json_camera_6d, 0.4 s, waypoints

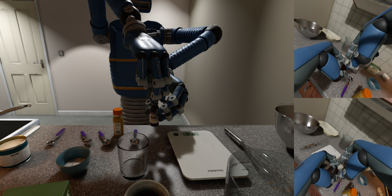R 24 -15 502, 4 98 22, 35 19 -92, 36, tips 27 44 198, 42 106 200, 11 106 199, -18 65 106. L 34 48 527, -54 71 -46, -77 -19 61, 26, tips 27 -47 198, 42 -98 199, 11 -99 199, -18 -68 91. Camera 1214, 1 -95 -30
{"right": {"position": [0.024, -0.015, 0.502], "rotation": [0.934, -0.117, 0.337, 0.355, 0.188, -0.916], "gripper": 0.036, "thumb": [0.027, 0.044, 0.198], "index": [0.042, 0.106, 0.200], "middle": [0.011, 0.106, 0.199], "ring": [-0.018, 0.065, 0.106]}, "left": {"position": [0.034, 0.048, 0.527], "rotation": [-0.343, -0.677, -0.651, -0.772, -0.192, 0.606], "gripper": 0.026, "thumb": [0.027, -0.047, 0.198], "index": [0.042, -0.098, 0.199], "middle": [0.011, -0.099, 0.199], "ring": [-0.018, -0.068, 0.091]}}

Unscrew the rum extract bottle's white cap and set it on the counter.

{"right": {"position": [0.021, -0.014, 0.503], "rotation": [0.958, 0.094, -0.271, -0.284, 0.182, -0.941], "gripper": 0.036, "thumb": [0.026, 0.044, 0.198], "index": [0.042, 0.106, 0.200], "middle": [0.010, 0.106, 0.199], "ring": [-0.018, 0.065, 0.106]}, "left": {"position": [0.034, 0.048, 0.529], "rotation": [-0.259, -0.657, -0.708, -0.883, -0.137, 0.449], "gripper": 0.011, "thumb": [0.030, -0.079, 0.187], "index": [0.039, -0.082, 0.194], "middle": [0.010, -0.081, 0.191], "ring": [-0.018, -0.068, 0.091]}}
